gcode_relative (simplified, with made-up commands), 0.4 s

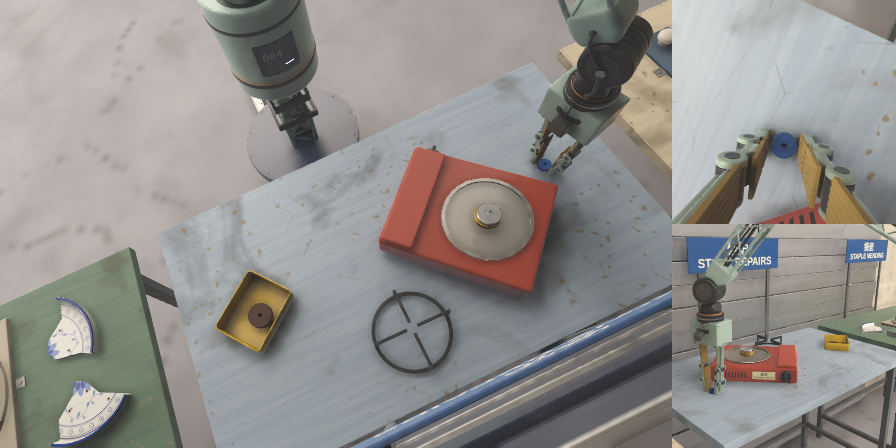R 787 453 27, 0 0 -100, 96 27 0, 36. Camera 1117 -103 943, -41 4 -91, 40 91 -14

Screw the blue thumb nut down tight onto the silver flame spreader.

G91 G1 X0.0 Y0.0 Z0.0 A0.0 B0.0 C0.0 S17.2
